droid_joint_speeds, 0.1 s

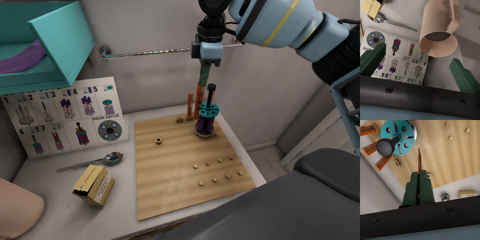R joints 126 44 -83 93 101 -105 -19, 513 -247 331, 2 1 -100, -94 33 -2, 3. L joints 87 73 -21 137 -84 113 -123, 355 348 361, 43 0 -90, 0 100 0, 110. Torso joints 446. Base. Camera 166 -30 561, 65 -26 -71, -37 -93 0

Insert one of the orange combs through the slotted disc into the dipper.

[0.34, 0.42, -0.29, -0.03, 0.16, 0.04, -0.15, 1.00, 0.07, -0.05, -0.01, -0.01, 0.02, 0.06, 0.03, 0.00, -0.008, 0.000, 0.000, 0.00]
